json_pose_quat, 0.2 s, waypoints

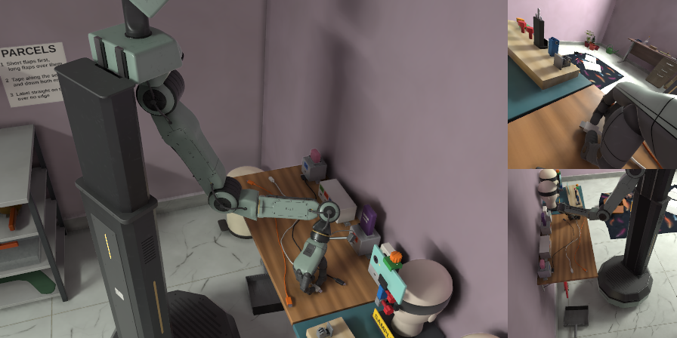R 243 -496 1, -4 -26 -97, -100 9 2, 3, tips 23 38 128, 25 69 131, 8 52 79, -13 50 71. Base. Camera -644 -1002 1244, 60 53 -60, 67 -74 2
{"arm": {"position": [0.243, -0.496, 0.001], "rotation": [0.103, 0.670, -0.731, 0.081], "gripper": 0.003, "thumb": [0.023, 0.038, 0.128], "index": [0.025, 0.069, 0.131], "middle": [0.008, 0.052, 0.079], "ring": [-0.013, 0.050, 0.071]}, "base": [0.000, 0.000, 0.000]}

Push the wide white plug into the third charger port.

{"arm": {"position": [0.254, -0.477, 0.068], "rotation": [0.093, 0.743, -0.657, 0.093], "gripper": 0.000, "thumb": [0.023, 0.043, 0.126], "index": [0.026, 0.064, 0.128], "middle": [0.008, 0.052, 0.077], "ring": [-0.014, 0.051, 0.067]}}
